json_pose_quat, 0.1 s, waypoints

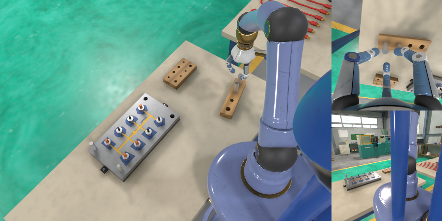R 361 -324 965, 0 1 -100, 16 99 1, 40, tips 0 -28 146, 24 14 146, -24 14 147. Base. Camera -5 428 1965, 41 -36 -84, -76 -64 -10
{"arm": {"position": [0.361, -0.324, 0.965], "rotation": [0.001, -0.082, -0.997, -0.006], "gripper": 0.040, "thumb": [0.000, -0.028, 0.146], "index": [0.024, 0.014, 0.146], "middle": [-0.024, 0.014, 0.147]}, "base": [0.000, 0.000, 0.000]}

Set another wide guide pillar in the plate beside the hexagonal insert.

{"arm": {"position": [0.360, -0.328, 0.963], "rotation": [-0.001, -0.083, -0.997, -0.003], "index": [0.025, 0.015, 0.147], "middle": [-0.025, 0.014, 0.147]}, "base": [0.000, 0.000, 0.001]}
